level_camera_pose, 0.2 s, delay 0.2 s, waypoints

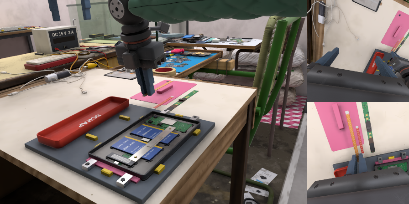R -27 202 593, 11 98 16, 82 0 -58, 8. L -236 19 740, 0 100 0, 88 0 -48, 110. Camera 253, -2 37 93, 100 6 0
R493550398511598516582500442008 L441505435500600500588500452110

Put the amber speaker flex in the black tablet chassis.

R488550373511598515582500443000
